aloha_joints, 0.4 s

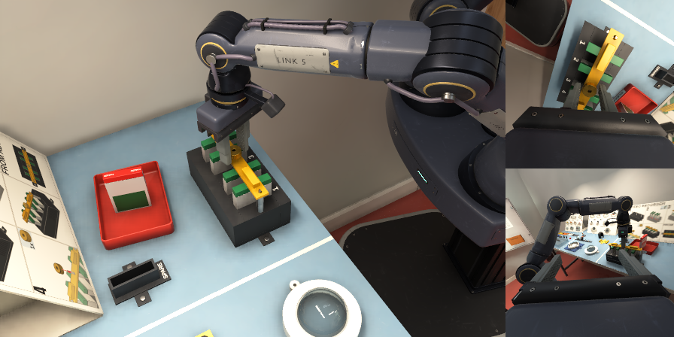R joints 18 -50 -10 139 57 79 91, 223 -141 1185, 55 82 -15, 81 -57 -13, 110. L joints -13 50 20 61 -33 81 -20, 568 43 983, 0 0 -100, 82 57 0, 34. Torso joints 479. Camera 653 658 1603, -13 -67 -73, -97 22 -3
[-0.224, 0.878, 0.341, 1.073, -0.577, 1.421, -0.346, 0.31, 0.321, -0.868, -0.171, 2.425, 0.991, 1.374, 1.595, 1.00, 0.479]

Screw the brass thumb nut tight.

[-0.318, 0.862, 0.150, 1.070, -0.440, 1.386, 0.501, 0.31, 0.321, -0.868, -0.172, 2.425, 0.991, 1.374, 1.594, 1.00, 0.479]
